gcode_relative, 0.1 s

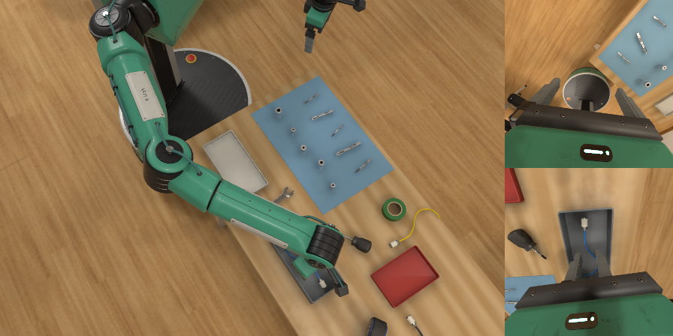R 744 -515 72, -1 0 -100, -42 -91 0, 27. L 497 63 162, 0 0 -100, 0 -100 0, 110. Base. Camera 706 -762 1248, -16 33 -93, 90 44 0

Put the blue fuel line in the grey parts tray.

T1 G91 G1 X0.4 Y0.3 Z19.0 A0.1 B-0.1 C-0.2 S67.0
